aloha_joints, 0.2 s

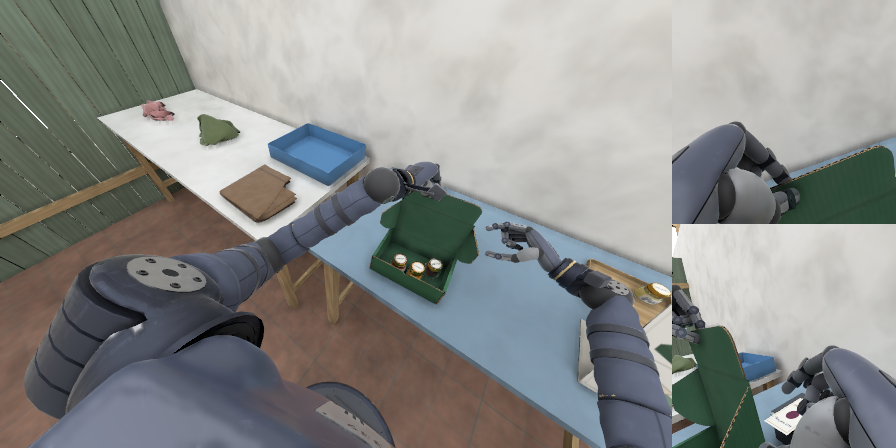R joints 41 19 -23 56 112 -59 -37, 655 -86 197, -10 87 -47, 81 35 47, 34, tips 15 13 124, 15 81 126, 6 44 74, -10 41 66, -21 39 60. L joints 36 24 -31 110 16 -61 47, 639 92 288, 45 -38 -81, -88 -3 -48, 0, tips 16 -42 124, 17 -54 125, 6 -45 63, -10 -43 56, -22 -42 51. Torso joints 765. Base. Head 35 48. Camera 115 45 675, 55 38 -74, 57 -82 0
[0.624, 0.421, -0.537, 1.916, 0.281, -1.062, 0.822, 0.00, 0.016, -0.042, 0.124, 0.017, -0.054, 0.125, 0.006, -0.045, 0.063, -0.010, -0.043, 0.056, -0.022, -0.042, 0.051, 0.712, 0.334, -0.395, 0.982, 1.948, -1.035, -0.643, 0.36, 0.015, 0.013, 0.124, 0.015, 0.081, 0.126, 0.006, 0.044, 0.074, -0.010, 0.041, 0.066, -0.021, 0.039, 0.060, 0.765, 0.000, 0.000, 0.000, 0.610, 0.839]

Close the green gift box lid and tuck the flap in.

[0.492, 0.430, -0.526, 1.983, 0.109, -0.892, 0.844, 0.00, 0.019, -0.067, 0.112, 0.022, -0.028, 0.111, 0.006, -0.045, 0.063, -0.010, -0.044, 0.055, -0.021, -0.042, 0.051, 0.713, 0.333, -0.395, 0.980, 1.947, -1.034, -0.644, 0.36, 0.015, 0.013, 0.124, 0.015, 0.081, 0.126, 0.006, 0.044, 0.074, -0.010, 0.041, 0.066, -0.021, 0.039, 0.060, 0.765, 0.000, 0.000, 0.000, 0.610, 0.839]
